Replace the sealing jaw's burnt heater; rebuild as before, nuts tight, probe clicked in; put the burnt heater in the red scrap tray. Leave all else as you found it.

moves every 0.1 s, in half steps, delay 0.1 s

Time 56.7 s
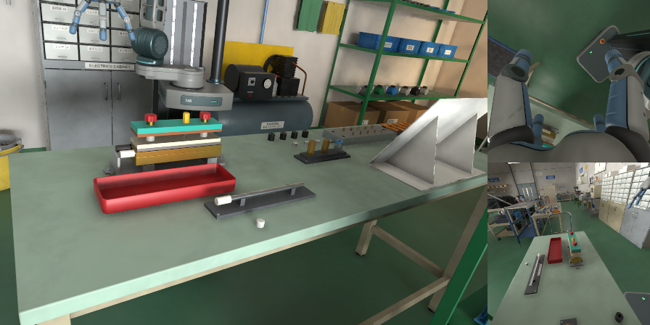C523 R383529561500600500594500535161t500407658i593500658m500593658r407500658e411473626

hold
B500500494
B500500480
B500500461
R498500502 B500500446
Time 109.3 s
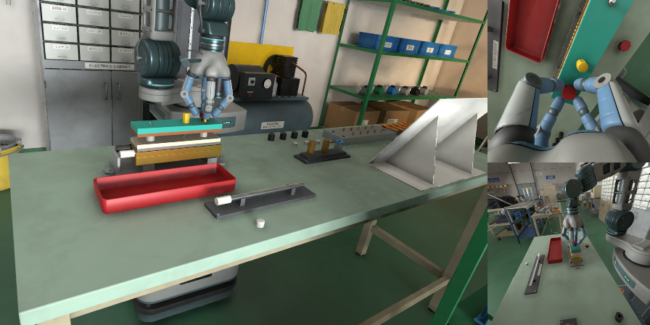C523 R483561475500600500489500599032t500475656i526500657m500526657r475500656e438472526

R500502500500618500500t500497501m500503500r496500501
R498500500500618500500t500497502
R502500500500618500500t500498501
R502500500500618500500i501500500
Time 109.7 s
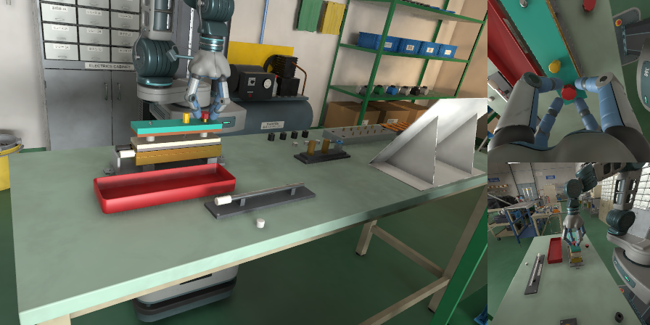C523 R483561476500600500568500574038t500472657i529500657m500529657r471500657e437472526

R500500500500618500500r499500500
R500500500500618500500
R500500500502618500500
R500500500500618500500
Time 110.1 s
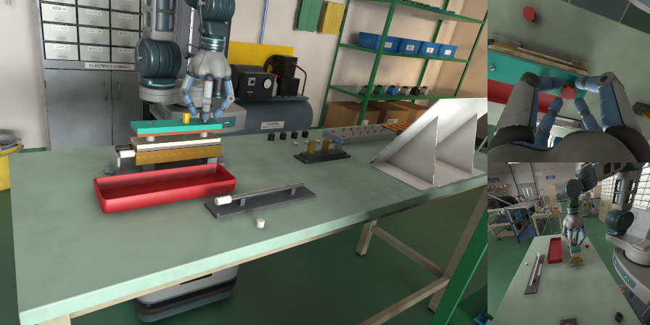C523 R483561476500600500600500498040t500471657i530500657m500529657r470500657e438472527

R500500500500618500500
R500500500500618500500m500501500e496500497
R500500500500618500500
R498500500500618500500
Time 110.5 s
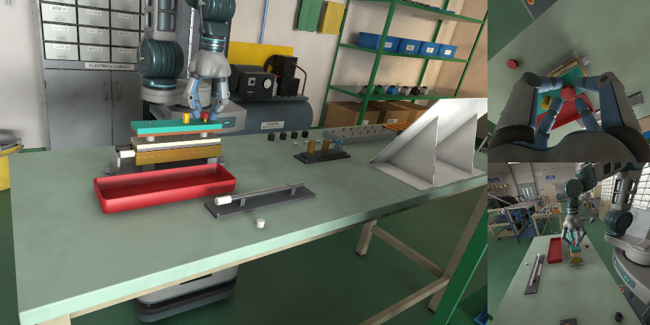C523 R483561476500600500564500423040t500471657i530500657m500529657r470500657e438472527

R500500500500618498500
R500500500500618498500
R500498500500618500500
R500500500500618500500
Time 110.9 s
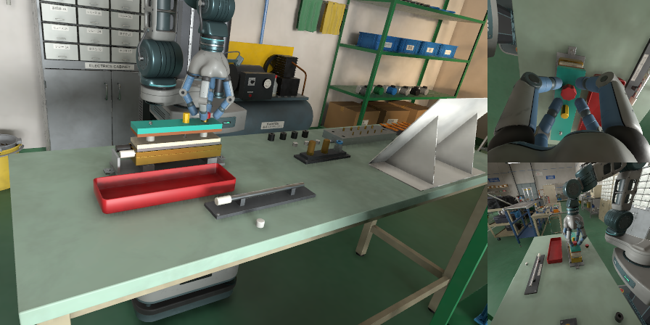C523 R483561476500600500485500401041t500471657i530500657m500530657r470500657e438472527

R500500500500618500500
R500500500500620500500
R500500500500618500500
R500500500500618500500e498500500
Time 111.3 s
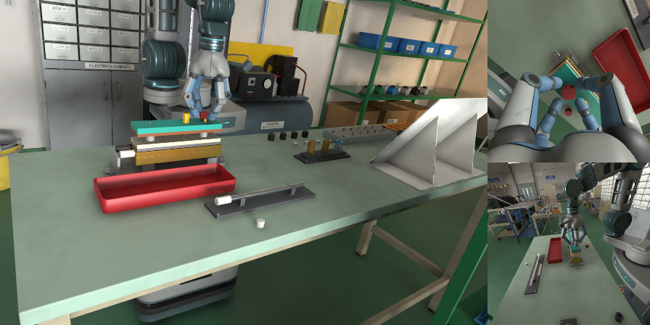C523 R483561476500600500415500447041t500471657i530500657m500530657r470500657e439472528

R500498500500618500500
R500500500500610500500
R502500500500570500500
R500500500500528500500
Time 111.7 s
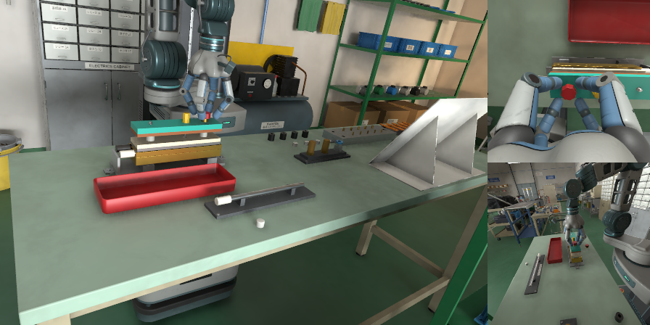C523 R483561476500600500404500527041t500471657i530500657m500530657r470500657e439473528

hold
hold
hold
hold
hold
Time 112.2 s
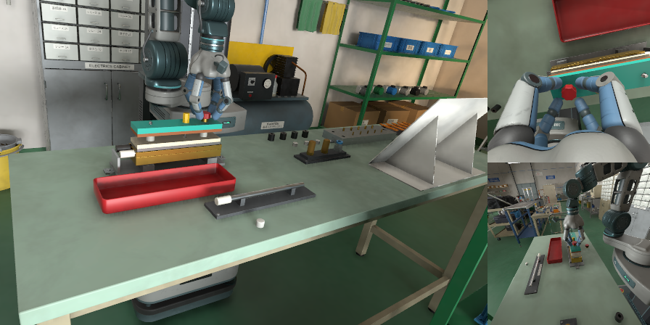C523 R483561476500600500408500538041t500471657i530500657m500530657r470500657e439473528

R500502500
hold
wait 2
Rt500511500i489500500m500489500r511500500
hold
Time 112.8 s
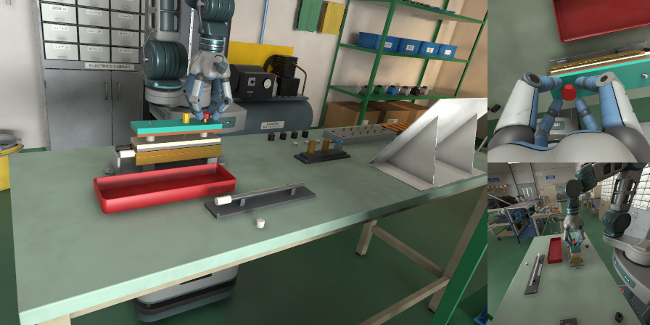C523 R483561476500600500408500538040t500471657i530500657m500530657r470500657e439473528

Rt500505500i493500500m500492500r508500500
R500500502500492500500t500504498i494500497m500494497r506500497
R500500500500452500500t500509494i486500492m500486492r514500492
R500500500500410500500t500515492i478500488m500479488r522500488
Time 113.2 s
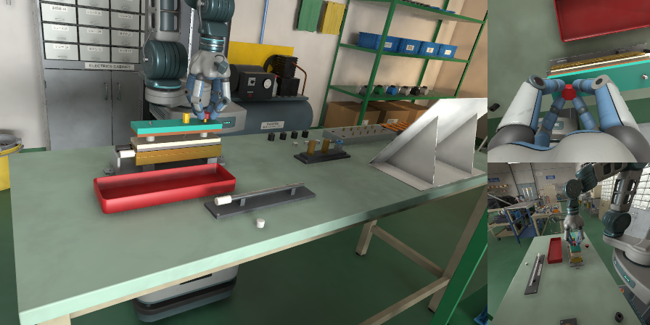C523 R483561476500600500406500533026t500478657i523500657m500523657r478500658e439473528

R500498500500388500500i479500489r521500489
R500498500500382500500t500513494
R500498500500382500500
R500498500500382500500i480500490
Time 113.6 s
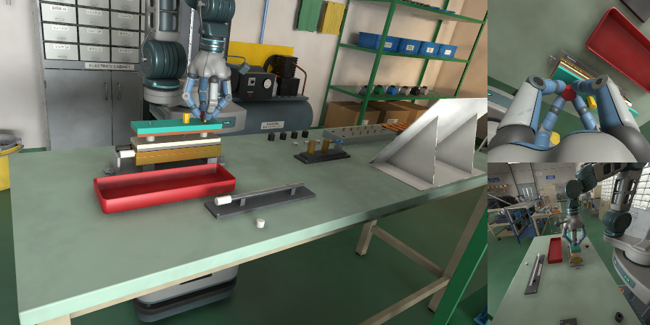C523 R483561476500600500410500456024t500479656i521500657m500522656r478500657e439472528

R500498500500382500500
R500498500500382498500
R500498500500382498500
R500498498500380500500
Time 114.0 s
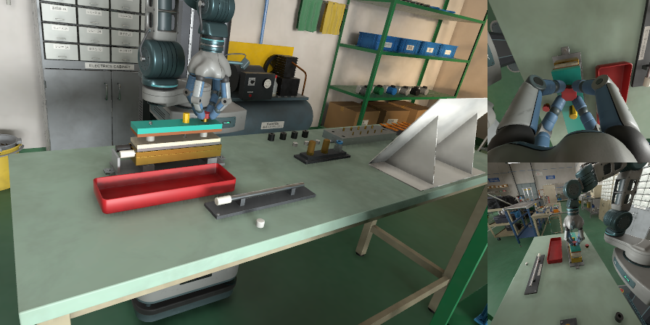C523 R483561476500600500474500403024t500479656i521500657m500522656r478500657e438472527

R500498498500380500500
R500498498500382500500
R502498498500382500500
R502498498500382500500
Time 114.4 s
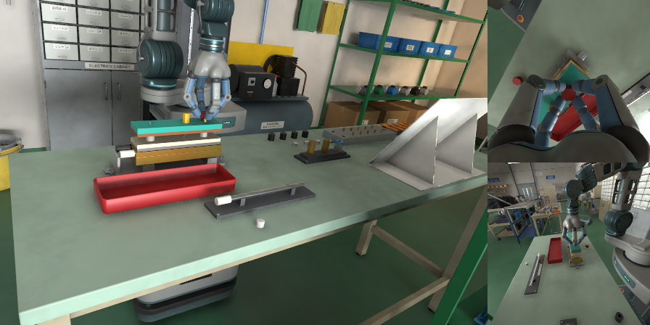C523 R483561476500600500556500417024t500479656i521500657m500522656r478500657e438472527

R502498500500382500500
R502498500500382500500
R502498500500382500500
R502498500500380500500
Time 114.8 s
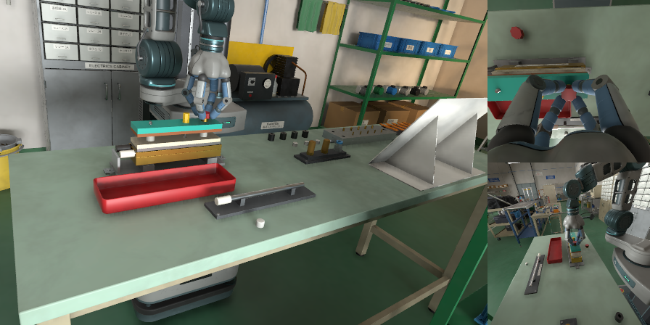C523 R483561476500600500599500487024t500479656i521500657m500522656r478500657e438472527

R502498500500380500500
R502498500500382500500
R502498500500382500500
R502498500500382500500
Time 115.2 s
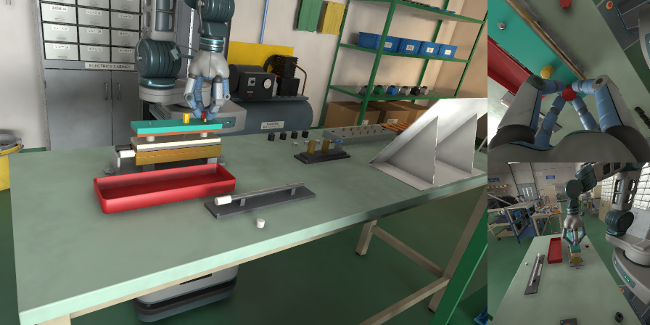C523 R483561476500600500575500566024t500479656i521500657m500522656r479500657e438472526

R502498500500380500500
R502498500500380500500
R502498500500382500500
R502498502500390498500
